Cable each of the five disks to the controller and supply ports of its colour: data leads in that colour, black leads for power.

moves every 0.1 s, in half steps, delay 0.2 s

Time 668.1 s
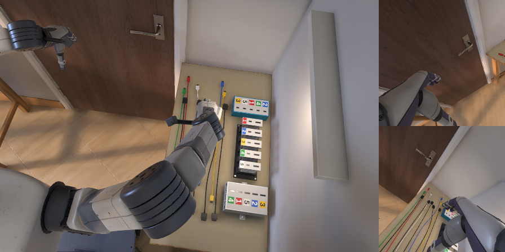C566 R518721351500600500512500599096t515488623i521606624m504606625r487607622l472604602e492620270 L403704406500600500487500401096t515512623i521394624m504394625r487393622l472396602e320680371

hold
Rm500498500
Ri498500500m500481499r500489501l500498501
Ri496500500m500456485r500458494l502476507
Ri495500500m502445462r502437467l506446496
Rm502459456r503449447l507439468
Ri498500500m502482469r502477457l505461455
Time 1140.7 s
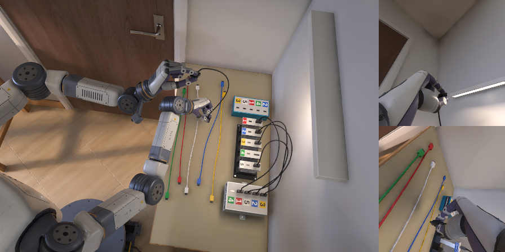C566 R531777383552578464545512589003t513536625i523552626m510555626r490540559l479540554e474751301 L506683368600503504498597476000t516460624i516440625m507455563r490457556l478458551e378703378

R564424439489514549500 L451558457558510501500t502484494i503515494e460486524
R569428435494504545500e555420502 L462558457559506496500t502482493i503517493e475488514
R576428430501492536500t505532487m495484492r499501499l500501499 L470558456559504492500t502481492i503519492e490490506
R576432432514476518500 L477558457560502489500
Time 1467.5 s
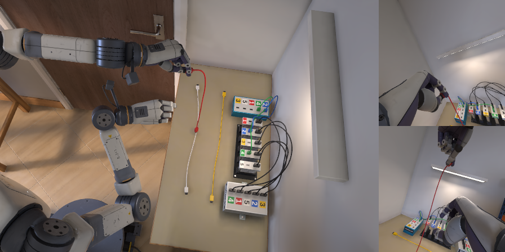C566 R491723365559574532579438498017t515524624i515569625m506543574r490540566l479539560e462753286 L504675371556583498423551461000t505452620i523452623m507455562r490457556l478458551e376657372

R520550514451484500500 L504500511524514501500
R523554515451482500500 L507502512524512501500
R524560518452480499500 L510502513524512501500
R525562520454476498500 L510502513524512501500
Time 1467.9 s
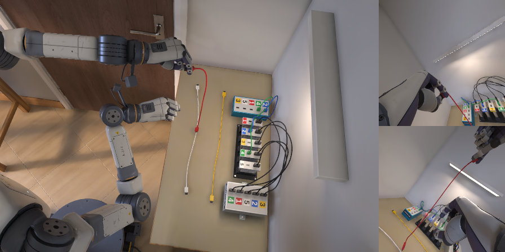C566 R494733366557582510578443526017t515524624i515569625m506543574r490540566l479539560e464752285 L505676373555583507419555477000t505452620i523452623m507455562r490457556l478458551e377658372

R526566522456474498500 L510502513524512501500
R529566525459472499500 L508502514524512501500
R532570528461472500500e527486492 L508502516523510499500e507500495
R533570530465470499500e529484491 L508504516525510499500
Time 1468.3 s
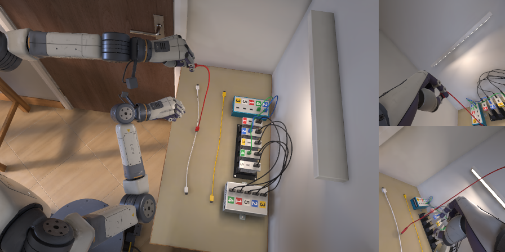C566 R500746369558581493570455556017t515524624i515569625m506543574r490540566l479539560e468750284 L507676376555582516418556494000t505452620i523452623m507455562r490457556l478458551e379659371

R532572528468468500500 L510506513523510499500
R532568528472468500500 L507512508522510500500
R529560530477470502500 L505520502515508501500
R525550527484474502500 L500526496509506501500e503522507
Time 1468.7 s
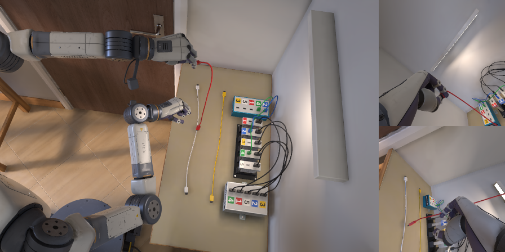C566 R506761375560578485556472578017t515524624i515569625m506543574r490540566l479539560e473747282 L509677379557578526418556509000t505452620i523452623m507455562r490457556l478458551e380660370

R521542522486478501500 L499522486e495522508
R517534517489482500500 L496514480e497514508
R514526514494486500500 L497506482
R509518507496490501500 L499502486
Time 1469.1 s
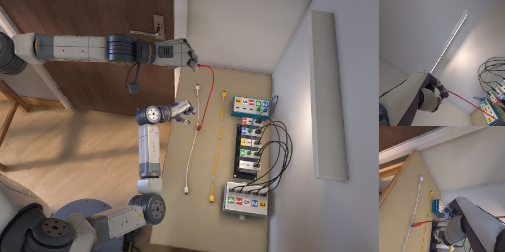C566 R512771380562577485542484589017t515524624i515569625m506543574r490540566l479539560e475745283 L509681378557577528418555515000t505452620i523452623m507455562r490457556l478458551e380663372

R503508503
R501502502
hold
hold
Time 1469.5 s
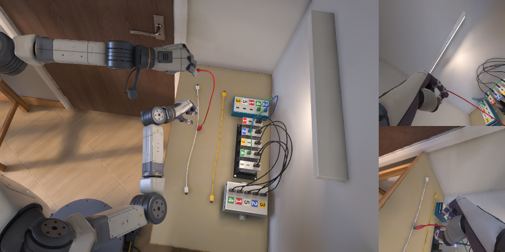C566 R513774381562577487537486592017t515524624i515569625m506543574r490540566l479539560e476745283 L509682375557577528418555515000t505452620i523452623m507455562r490457556l478458551e380663372

hold
R503500501496496506500
R508504503490490513500
R514506503484486519500
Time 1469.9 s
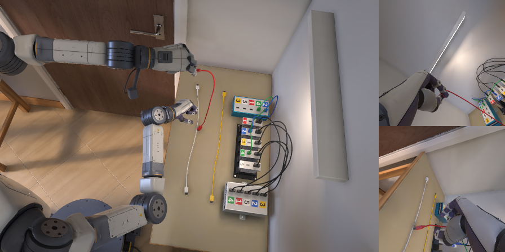C566 R513774382562577487536486592017t515524624i515569625m506543574r490540566l479539560e476744283 L509682375557577528418555515000t505452620i523452623m507455562r490457556l478458551e380663372

R517508504480484525500
R517510506477482528500
R519512505477480530500
R519514505477480530500
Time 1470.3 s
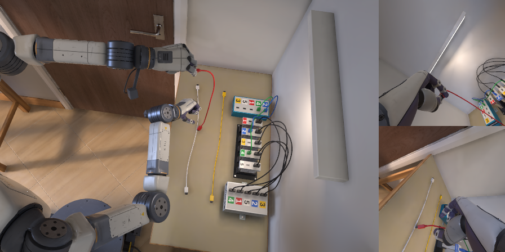C566 R516775382552584483528502596017t515524624i515569625m506543574r490540566l479539560e480740286 L509682375557577528418555515000t505452620i523452623m507455562r490457556l478458551e380663372

R521518505477480530500
R520524503479480528500
R522528500480482525500
R518530495485488517500
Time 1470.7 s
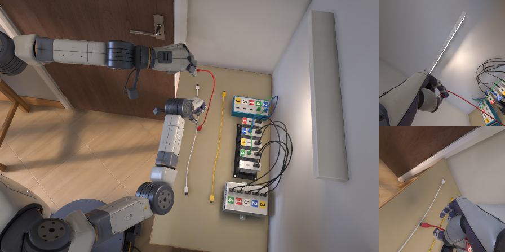C566 R519779383537590475512522597017t515524624i515569625m506543574r490540566l479539560e482732293 L509682375557577528418555515000t505452620i523452623m507455562r490457556l478458551e380663372

R513526495493494509500
R509518495497498503500
hold
hold
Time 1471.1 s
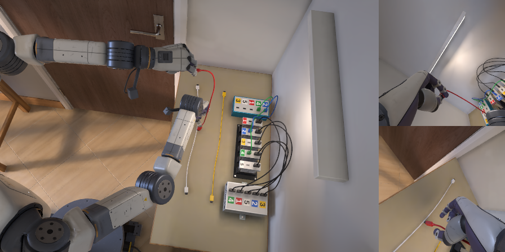C566 R522785382529591470502531595017t515524624i515569625m506543574r490540566l479539560e481729298 L509682376557577528418555515000t505452620i523452623m507455562r490457556l478458551e380663372

hold
hold
R504514494502498499500t500505500i500495500
R507526491
R508530488t500505500i500495500
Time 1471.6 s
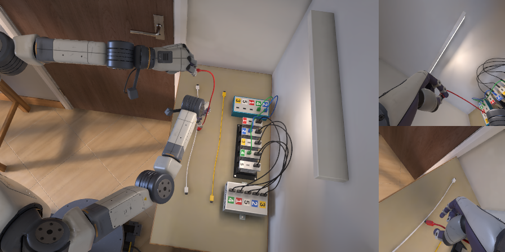C566 R522785382529591469502531595017t515524624i515569625m506543574r490540566l479539560e481729297 L509682376557577528418555515000t505452620i523452623m507455562r490457556l478458551e380663372

R508522493500498500500t501500500i500499500
R504514494t500505499i500494499m500500499r500500499l500500499
R501506497t500502500i500498500m500501500r499500500l500499500
Rt500505499i500494499m500500499r500500499l500500499
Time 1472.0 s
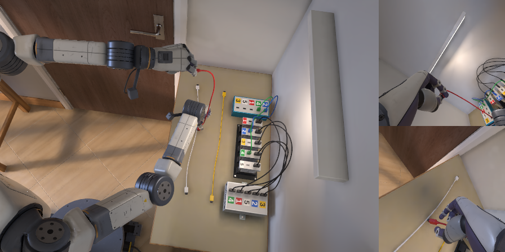C566 R524790380530591470500531595010t515529624i515564625m506543574r490540566l479539560e481730296 L509682375557577528418555515000t505452620i523452623m507455562r490457556l478458551e380663372

Rt500502501i500497501m500500501r500500501l500500501
Rt500503500i501496500
Ri501496500
Rt500504500i501494500
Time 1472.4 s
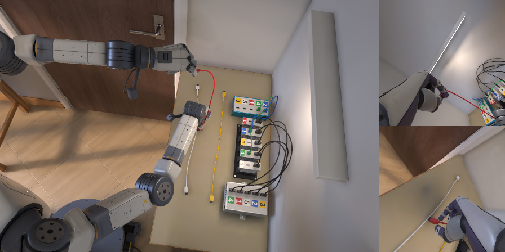C566 R524791379530591470500531595003t515533624i516559626m506543574r490540566l479539560e481731296 L509682375557577528418555515000t505452620i523452623m507455562r490457556l478458551e380663372

Rl500500499
Rt499504501i500495500
Rt500504500i500499499
R501498502t500506500
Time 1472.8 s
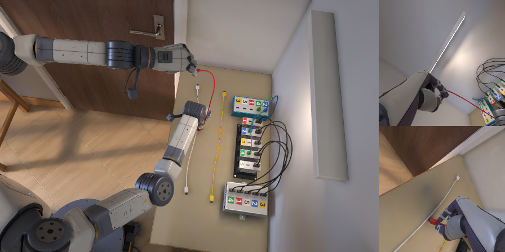C566 R524791379530591470500531595000t515536624i517554626m506543575r490540567l478539560e481731296 L509682376557577528418555515000t505452620i523452623m507455562r490457556l478458551e380663372

R501494502t500507500
R500490500t500504499i500496499m500500499r500500499
R500488500t501507497i502490497m500500498r500500498l501500499
Rt501508497i502488497m500500497r500500497l501500497
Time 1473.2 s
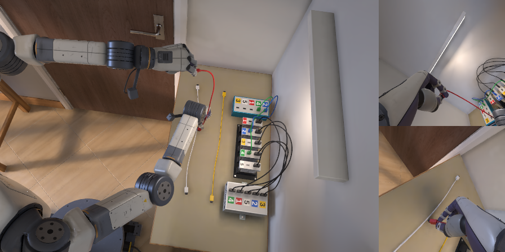C566 R524790380530591470500531595000t515541625i516556626m506543575r490540567l478539559e481730296 L509682376557577528418555515000t505452620i523452623m507455562r490457556l478458551e380663372

Rm500500497r500500497
Rt500509497m500500497r500500497l501500497
Ri501492497m500500497r500500497
Rt500510496i501492497m500500497r500500497l500500498
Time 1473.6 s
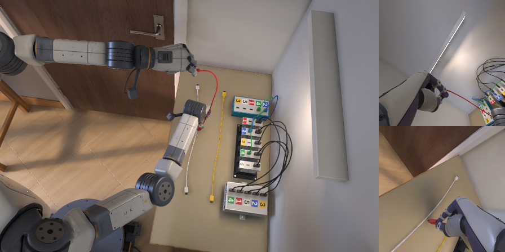C566 R524789380530591470500531595000t516540625i517552626m506544571r490540563l479539557e482730296 L509682375557577528418555515000t505452620i523452623m507455562r490457556l478458551e380663372

Rm500500497r500500497l500500498
Rt500509497m500500497r500500497l500501498
Rm500500497r500501498l500501498
Rm500500497
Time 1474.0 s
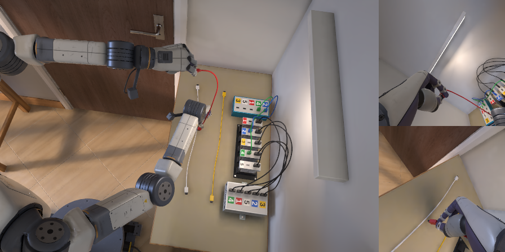C566 R524789380530591470500531595000t516540625i517550625m506544568r490540560l479539554e481730296 L509682375557577528418555515000t505452620i523452623m507455562r490457556l478458551e380663372

R500490500m500501498r499501499l500501499 L494500502504500500500
R500476500r499501499 L484504504511500500500
R504456499502500499500m500501499l500501499 L471508509520502501500
R506442498505498496500r500501499 L465512514527504502500e467510526
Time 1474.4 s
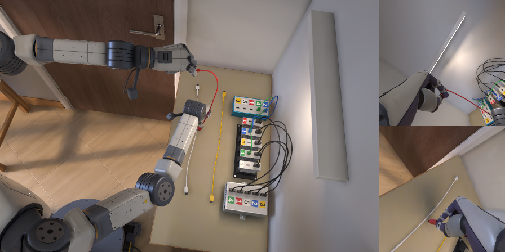C566 R524788380530591470500531595000t516540625i517550625m506544564r490541558l479541552e482730296 L508682376557577529418555516000t505452620i523452623m507455562r490457556l478458551e378663373

R512428498509496495500r500501499 L460518520534504506500e465516526
R520420496516494492500 L459528527540504508500
R530418495524492491500 L462534534544502509500
R540428493529490487500t500510497i501492497 L466540539544500509500
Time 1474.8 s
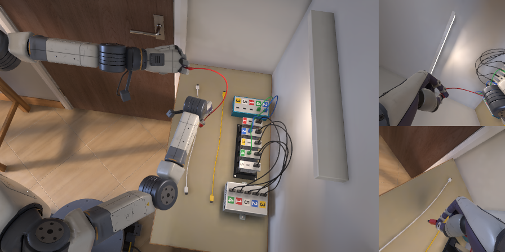C566 R526775380533591475499527596000t516540625i517550625m506545564r490542557l478541551e486729291 L501685380556570543417549528000t505452620i523452623m507455562r490457556l478458551e371665378

R550436496530496482500 L471546541544500509500
R558442499527504476500 L478550547545498510500
R562450504520516475500t500509497i501493498 L484552553545496510500
R567460506511526474500 L487554554544496509500
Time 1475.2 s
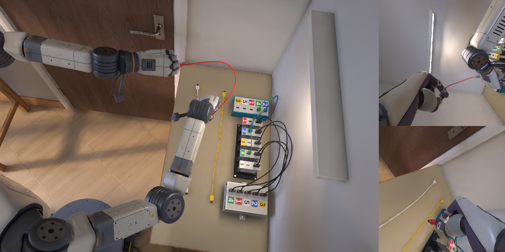C566 R535761379543590494497508600000t516540625i517551625m506545564r490542557l478541551e491730282 L494692388553557563415533542000t505452620i523452623m507455562r490457556l478458551e367669381

R574478508507528478500t500510497i501492497 L490558557544494509500
R585498503502522484500t500511497i501491497 L495560560542492509500
R591516497501514491500t501513496i502489496r500501499 L502560559540492510500
R589526491t501514495i503487495m500500499 L505556556538494509500
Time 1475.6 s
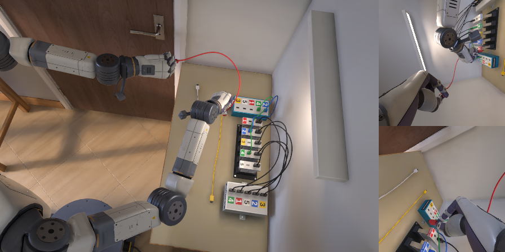C566 R549754380557582493513499599000t516541625i517551625m506545564r490542557l478541551e491727285 L492703400548537580412514546000t505452620i523452623m507455562r490457556l478458551e367677382

R580528490t501516494i503485494 L504552550535494508500
R567522491t501518493i502483493 L504544543530494505500e517538489
R552516495t500519492i499482492 L503536535523494504500
R539510496t501519492 L504526526516496502500
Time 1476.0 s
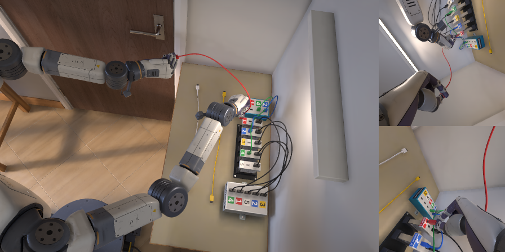C566 R566759378558581491518499598000t517541625i522549625m506545563r490543556l478541551e492720291 L493713412542518589410497543000t505452620i523452623m507455562r490457556l478458551e370686381

R523508498t502517494i500485493 L502516516509498501500
R510502498t502512497i500490496
Rt502510497i500492497
hold
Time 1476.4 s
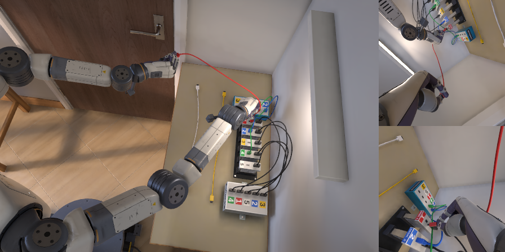C566 R573761378558581491517499598000t514542625i519550625m506545563r490543556l478541551e492716294 L493718417540510591409492540000t505452620i523452623m507455562r490457556l478458551e372690379

Rt503510497m500500501
hold
hold
hold
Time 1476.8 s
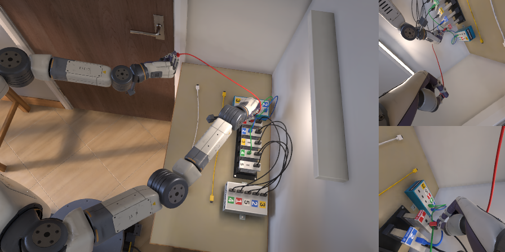C566 R573761377558581491517499598000t513542625i518550625m506545563r490543556l478541551e492716294 L493717417540510591409492541000t505452620i523452623m507455562r490457556l478458551e372690379

hold
hold
hold
hold
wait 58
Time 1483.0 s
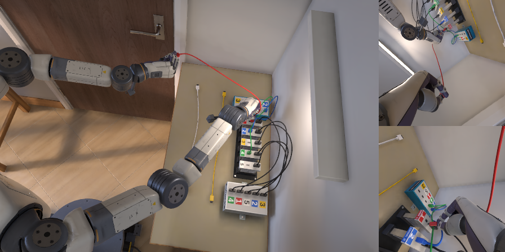C566 R573761377558581491518499598000t513542625i518550625m506545564r490543556l478541551e492716294 L493717417540510591409492541000t505452620i523452623m507455562r490457556l478458551e372690379

hold
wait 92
R500500500504506499500
R498500501508512499500
R498500501511516500500
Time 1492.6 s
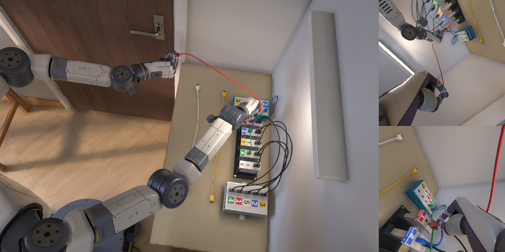C566 R573761377558581491518498598000t513542625i518550625m506545564r490543556l478541551e492717294 L493717417540510591409492541000t505452620i523452623m507455562r490457556l478458551e372690379

R498500501513520499500
R498500501514522499500
R496502501514522499500
R498502501513522499500
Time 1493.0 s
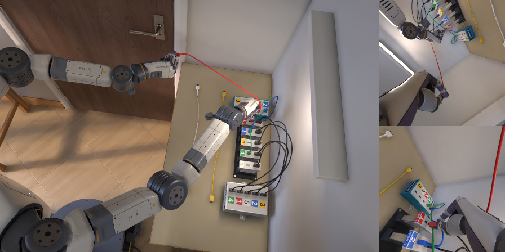C566 R573760378558581490530491595000t513542625i518550625m506545564r490543556l478541551e491720293 L493717417540510591409492541000t505452620i523452623m507455562r490457556l478458551e372690379

R498502501512520498500
R498504501510516498500 L500500500
R498504501508512499500
hold
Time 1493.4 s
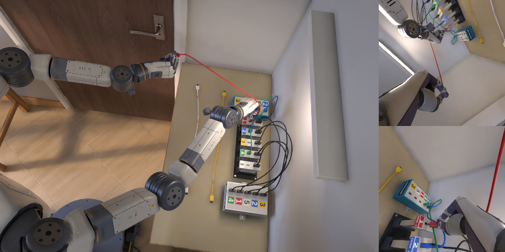C566 R573761378558581489543482589000t513542625i518550625m506545564r490543556l478541551e489723293 L493718417540510591409492541000t505452620i523452623m507455562r490457556l478458551e372690379

hold
R500500500
hold
hold
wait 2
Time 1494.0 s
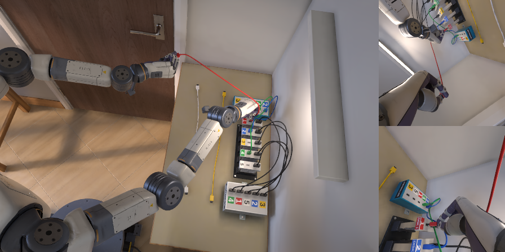C566 R572761378557581489546479586000t513542625i518550625m506545564r490543556l478541551e489723294 L493718417540510591409492541000t505452620i523452623m507455562r490457556l478458551e372690379

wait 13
R500502500501502502500
R500504500503502501500
R500506500
R500506500
R500506500
